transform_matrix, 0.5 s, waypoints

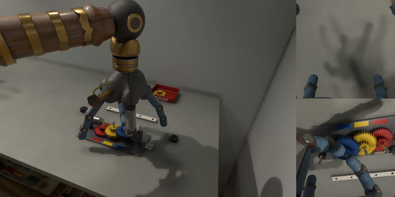R 501 -621 45, 0 0 -100, 80 60 0, 11, tips 0 -15 164, 116 0 177, -1 16 164, -116 0 177. L 516 76 134, -13 -71 -69, -94 -12 31, 195, tips 0 110 179, 110 0 179, 0 -110 179, -110 0 179. Base. Camera 142 -796 374, 82 26 -50, 34 -94 6
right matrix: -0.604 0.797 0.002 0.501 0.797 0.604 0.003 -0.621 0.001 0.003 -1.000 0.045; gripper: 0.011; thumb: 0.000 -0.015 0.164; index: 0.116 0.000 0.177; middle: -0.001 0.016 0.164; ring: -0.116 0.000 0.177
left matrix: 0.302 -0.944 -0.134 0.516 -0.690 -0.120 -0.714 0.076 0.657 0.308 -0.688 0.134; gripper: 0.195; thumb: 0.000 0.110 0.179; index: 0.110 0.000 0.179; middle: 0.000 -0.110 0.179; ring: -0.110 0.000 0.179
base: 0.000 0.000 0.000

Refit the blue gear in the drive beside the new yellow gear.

right matrix: -0.604 0.797 0.001 0.501 0.797 0.604 0.003 -0.621 0.002 0.002 -1.000 0.045; gripper: 0.030; thumb: 0.000 -0.025 0.163; index: 0.131 0.000 0.169; middle: -0.001 0.026 0.163; ring: -0.132 0.000 0.168
left matrix: 0.302 -0.944 -0.134 0.516 -0.691 -0.120 -0.713 0.076 0.657 0.308 -0.688 0.134
